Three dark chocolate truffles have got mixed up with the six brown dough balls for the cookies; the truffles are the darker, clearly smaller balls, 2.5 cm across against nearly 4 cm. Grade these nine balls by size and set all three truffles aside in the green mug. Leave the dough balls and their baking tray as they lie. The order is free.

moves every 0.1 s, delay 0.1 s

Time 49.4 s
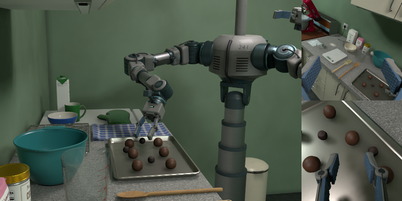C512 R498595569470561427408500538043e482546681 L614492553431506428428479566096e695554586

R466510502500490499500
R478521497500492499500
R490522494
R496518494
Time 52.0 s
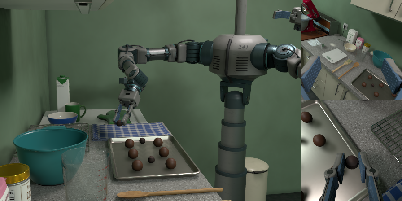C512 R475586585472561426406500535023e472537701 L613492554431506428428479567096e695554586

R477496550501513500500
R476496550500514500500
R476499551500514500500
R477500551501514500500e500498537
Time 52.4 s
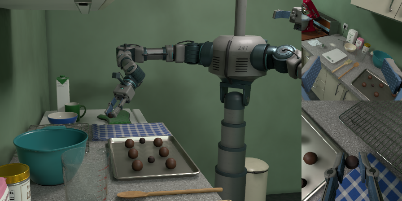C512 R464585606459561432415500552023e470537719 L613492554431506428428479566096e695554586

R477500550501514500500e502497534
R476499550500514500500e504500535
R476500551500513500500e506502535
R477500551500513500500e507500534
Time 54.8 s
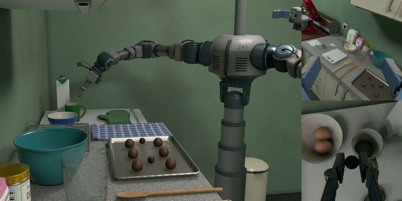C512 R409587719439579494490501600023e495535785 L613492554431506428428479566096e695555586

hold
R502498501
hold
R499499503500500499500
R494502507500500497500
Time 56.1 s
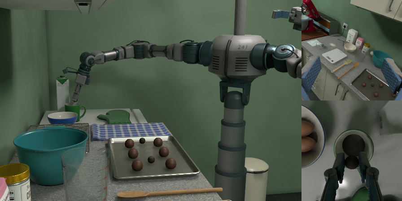C512 R400597727469595496490501600023e485535773 L613492554431506428428479566096e695555586

R495517502501500498500
R496517501
R497515500
R497512501
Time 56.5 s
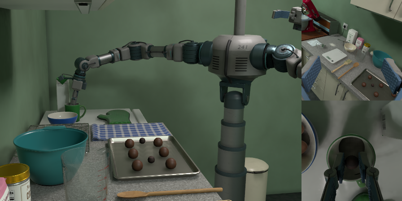C512 R397605728475597497490500599023e481536767 L613492554431507428428479566096e695555586

R498507500
hold
R502498500
hold
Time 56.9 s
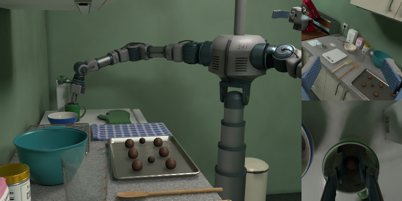C512 R395610728474597497490500600023e480537765 L613492554431507428428479566096e695555586

hold
R501498500
R501498500500500500510
R501498500500500500506
hold
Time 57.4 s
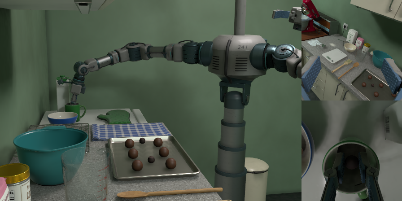C512 R396610728474597497490500600025e480537765 L613492554431507428428479566096e695555586

hold
R502497501
R504492500
R506484500
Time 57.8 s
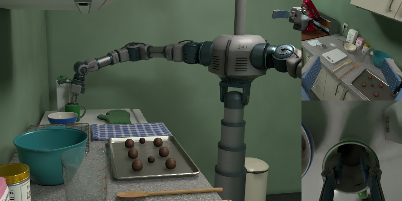C512 R396610728474597497490500600029e480537765 L613492554431507428428479566096e695555586

R508474501
R512467499
R519464489500500502500
R525467477499498505514
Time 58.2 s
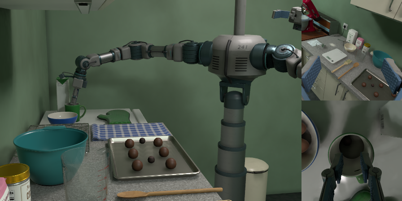C512 R399600728474596497490500600029e483535770 L613492554431506428428479566096e695555586

R529474466499496510500
R531483459499495513500e510502513 Le499500500
R531489455498493515500
R530492454497491515500
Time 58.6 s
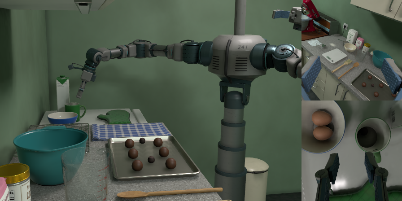C512 R410589715460592495485499599043e488535777 L613492554431507428428479566096e695555586

R531495455497489515500
R530496455496489515500
R530497455495489514500
R530497455495489514500
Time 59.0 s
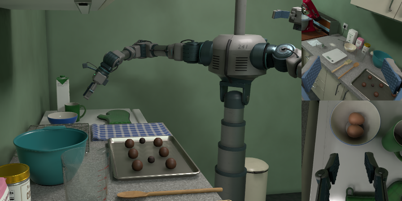C512 R424587695441579483471499596043e489535778 L613492554431507428428479566096e695555586

R531498454495489512500
R531498454496488510500
R532498454497488506500
R533498454499488502500
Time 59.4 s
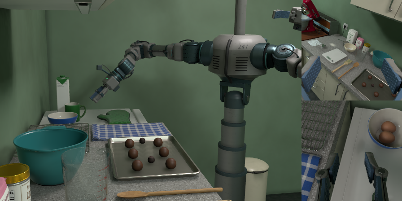C512 R437586675432566466455500589043e485535773 L613492554431507428428479566096e695554586

R533498454500489500500
R533498454500489500500
R534499455500488500500
R535499455500488500500e484499462
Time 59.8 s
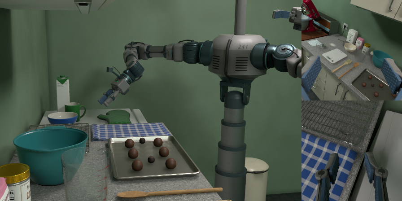C512 R452586655438564455441499581043e477536759 L613492554431507428428479566096e695554586

R535499456499489500500
R534498456499489500500
R535500456500488499500
R534500456500488499500
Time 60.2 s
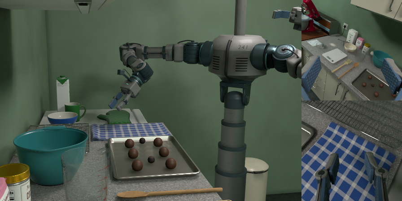C512 R468586636446564445428499569043e471537742 L613492554431507428428479566096e695554586

R534501457500489500500e496501454
R535502457500489500500e499501452
R535504457499491500500e502504451
R534507458499492500500e505508452
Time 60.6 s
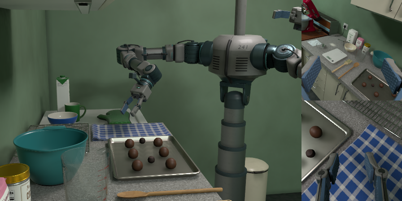C512 R483587616457564437417499556043e470537722 L613492554431507428428479566096e695554586

R531510462500494500500e507508455
R526512467500497500500e509509459
R518513478e508511471
R511511487499499500500e506509482
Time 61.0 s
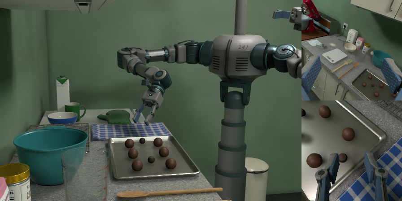C512 R497592599462565434413499549043e473541701 L613492553431507428428479566096e695554586

R504506496
R500501501
hold
hold
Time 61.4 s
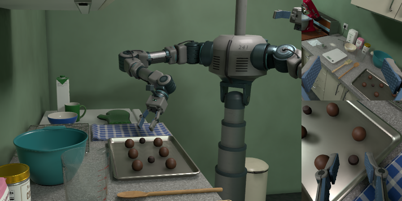C512 R500595595463564433412500548043e474543697 L613492553431507428428479566096e695554586

hold
hold
R498508500
R496517498
R495520496
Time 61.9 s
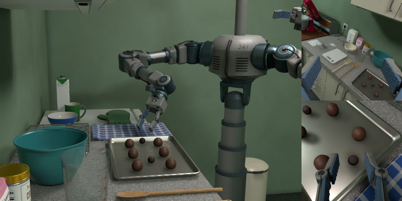C512 R500597595463564433412500548043e474544697 L613492554431506428428479566096e695554586

R495518495
R496515496
R497511498
R498505499
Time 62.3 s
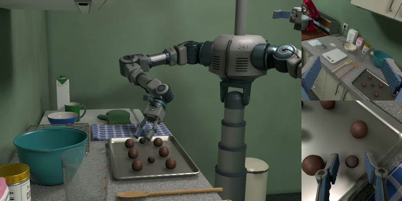C512 R498606592463564433412500548043e476549695 L613492553431507428428479566096e695554586

hold
hold
hold
R500499502500500500476
hold
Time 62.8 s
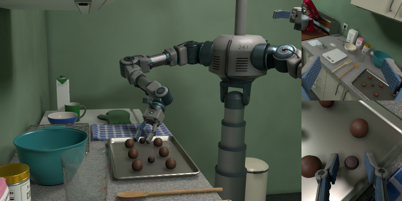C512 R497607592463564433412500548043e476550695 L613492553431506428428479566096e695554586

hold
hold
hold
hold
R500493501e500494498
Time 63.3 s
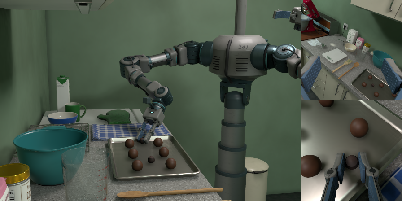C512 R497607592463564433412500548023e476550695 L613492553431506428428479566096e695554586

R500483501e499488498
R497471505
R492461512500501499500
R484460523500503499500
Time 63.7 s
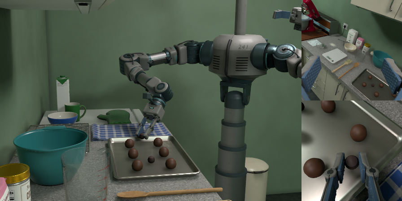C512 R497601592463564433412500548023e475546696 L613492553431506428428479566096e695554586

R476469535500505500500e490483534
R470479542500508500500e491486539
R468486545500510500500e494493540
R467492546500511500500e497496539
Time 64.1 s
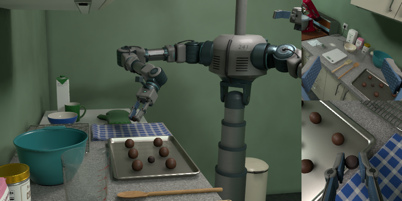C512 R487588605458564436416500554023e471538711 L613492554431506428428479567096e695554586

R467496547500512500500e499497540
R467498547501513500500e501499538
R467498547501513500500e503499538
R467499547500513500500e505500539
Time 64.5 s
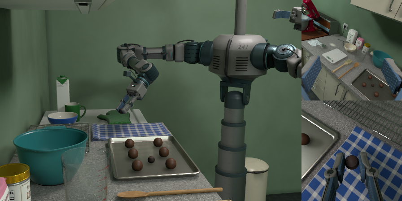C512 R473585625448564444427500568023e470537729 L613492554431506428428479566096e695554586

R467499547500513500500e507500538
R467500547500512501500e509499536
R468500547500512501500
R469499546500513500500
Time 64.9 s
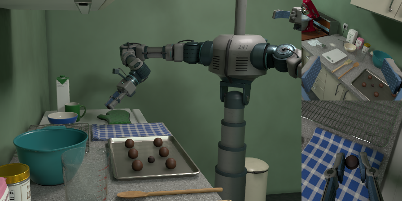C512 R457586644438564454441500580023e473536748 L613492554431506428428479566096e695554586

R469499547501513500500
R469499546501512500500
R468499546500512500500
R469500546501513499500
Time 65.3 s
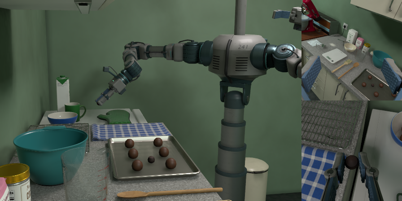C512 R443586664431564467456500590023e479536762 L613492554431506428428479566096e695554586

R470500547501512496500
R470499546502512494500
R470499546502512493500
R470500546501511493500e509501513
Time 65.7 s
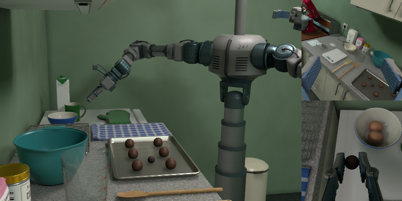C512 R428587684430569481474500596023e485535773 L613492554431506428428479566096e695554586

R470500546501509493500e509502512
R472499544501507494500e506501509
R474498540501505495500e505500507
R479499533500503496500e503500505
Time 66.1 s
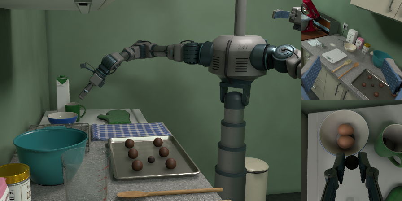C512 R414587703436577492488500599023e489535778 L613492554431507428428479566096e695554586

R485499524e502500504
R492498514e501500502
Re499500500
R501497501
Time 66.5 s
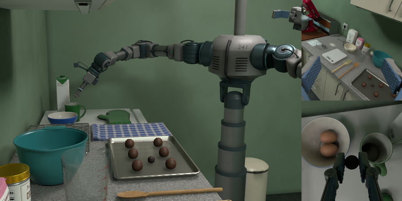C512 R406588714439579493490501600023e491535780 L613492554431506428428479566096e695554586

hold
hold
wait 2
R503498499
hold
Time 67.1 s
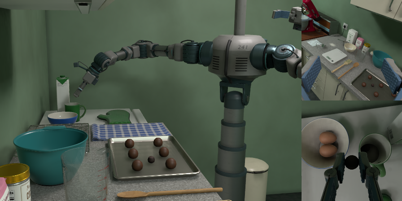C512 R406588714439579494490500600023e491535780 L613492554431507428428479566096e695555586

hold
hold
R499500506500500498500
R496503513501500495500
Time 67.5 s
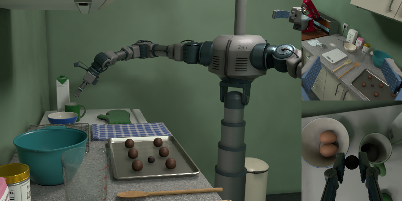C512 R406588714439579494490500600023e491535780 L613492554431507428428479566096e695554586

R493506518501501490500
R493508519501501486500
R493510518501500485500
R493511517501500485500
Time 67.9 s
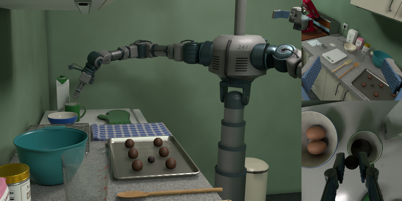C512 R403592722454588496491500600023e489535779 L613492554431506428428479566096e695554586

R494512514501500486500
R495512510501500488500
R495515507501500493500
R495518504501500496500
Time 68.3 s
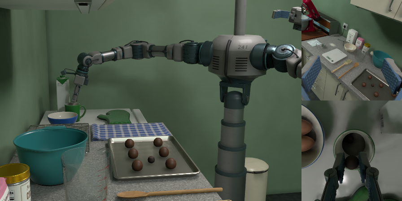C512 R399598727472596497490500600023e484535772 L613492554431506428428479566096e695555586

R496518502
R496516501
R497513500
R498510500
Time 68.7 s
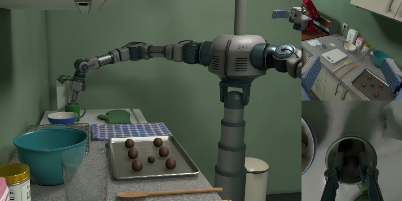C512 R397607728475597498490500600023e481536767 L613492554431507428428479566096e695555586

R499504500
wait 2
R502498501
hold
R502498500500500500510
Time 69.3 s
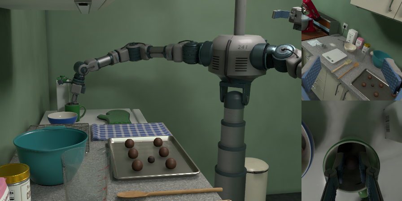C512 R396610728475597498490500600023e480537765 L613492554431506428428479566096e695555586

R501498500500500500507
hold
hold
R503494500
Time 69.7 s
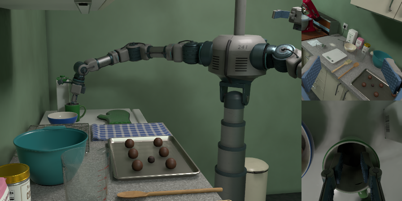C512 R396610728475597498490500600030e480537765 L613492554431507428428479566096e695555586

R505488500
R507479500
R509470501
R514465494500500501500
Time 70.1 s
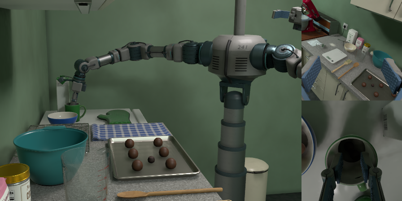C512 R397605728475597498491500600030e481536767 L613492554431507428428479566096e695555586

R520466481499499503500
R524472468499498508514
R526480460499497512500
R527487455499496515500e505503507 Le499500500
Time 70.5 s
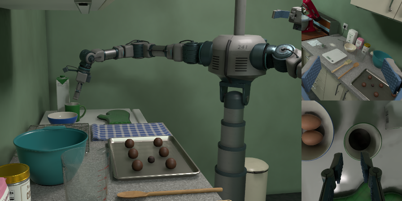C512 R405592720468595497489500599032e485534774 L613492554431506428428479566096e695555586

R527491453498495516500
R526492452497493516500
R526495453497492516500
R525495453497491516500
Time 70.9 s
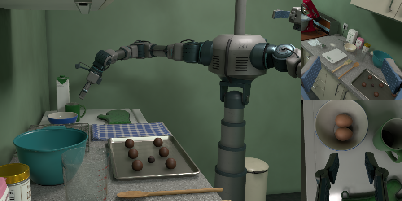C512 R416587701447584491482499598044e487535776 L613492554431507428428479566096e695555586

R524496453496491515500
R524497453496491514500
R526497452496490513500
R526497452497490509500
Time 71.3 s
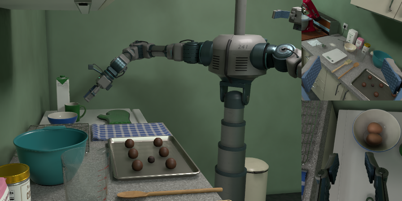C512 R427586680431569478469499595044e483535770 L613492554431507428428479566096e695554586

R527498453498490504500
R527498452499490501500
R527498452499491500500
R527498453500491500500e485499462
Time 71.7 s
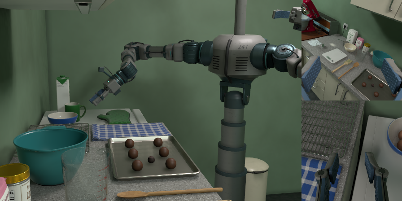C512 R440586659430562465455500589044e477536758 L613492554431507428428479566096e695554586

R528498453500490500500
R528497453500490500500
R528499453500490500500
R528499453499491500500
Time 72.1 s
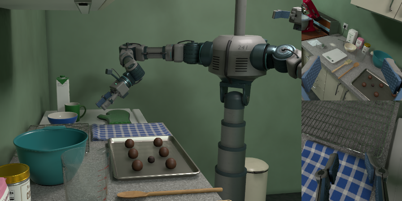C512 R452586638435562455443499582044e471537741 L613492554431507428428479566096e695554586

R528499454499491500500
R528499454500490500500e499501457
R529499454500490500500e501499457
R529498454499490500500e503499458
